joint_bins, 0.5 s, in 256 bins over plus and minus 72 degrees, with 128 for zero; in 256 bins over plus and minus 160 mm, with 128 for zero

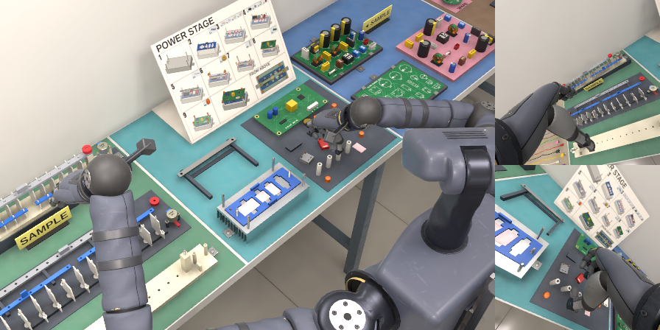R joints 60 54 -59 121 45 -86 55, 522 -224 103, 0 -7 -100, 100 3 0, 27, tips 16 18 107, 16 75 107, 7 44 75, -10 40 66, -21 39 60. L joints 98 67 -59 93 74 -97 30, 540 420 353, 0 0 -100, -99 -17 0, 96, tips 15 12 123, 21 -106 124, 4 -106 125, -13 -107 122, -28 -104 102. Torso joints 628. Base. Camera -208 688 1333, 49 -44 -75, -65 -76 1

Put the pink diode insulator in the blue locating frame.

118 161 131 121 146 166 107 70 128 128 128 128 128 128 128 128 128 128 128 128 128 128 128 128 128 128 128 128 128 128 255 128 128 128 128 128 128 128 128 128 128 128 128 128 128 128 128 128 128 128
